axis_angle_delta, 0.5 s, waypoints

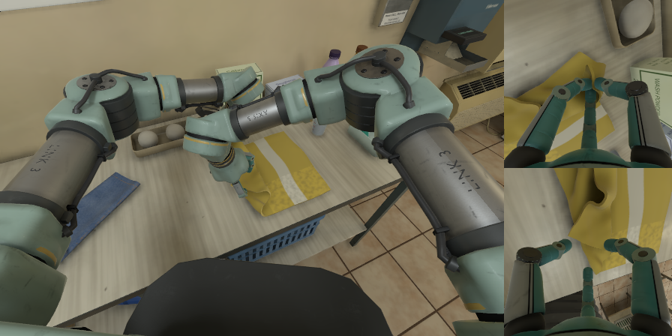R 479 75 946, 31 -17 -94, -18 -98 12, 56, tips 0 -36 147, 31 18 147, -31 18 147. L 639 137 950, 26 29 -92, 75 54 39, 6, tips 0 19 143, 5 3 146, -9 0 146. Base. Head 5 50. Camera 104 8 1451, 64 5 -77, 9 -100 0

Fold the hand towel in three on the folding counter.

right position: 1.0 1.2 -0.6; rotation: -0.56 0.03 0.83 23.2; gripper: 5.6; thumb: 0.0 0.0 0.0; index: 0.0 0.0 0.0; middle: 0.0 0.0 0.0
left position: 0.0 0.0 0.0; rotation: 0.27 -0.67 0.69 0.1; gripper: 3.1; thumb: 0.0 -2.1 -1.1; index: -3.7 1.5 -3.5; middle: 3.6 1.5 -3.2
base: 0.0 0.0 0.0
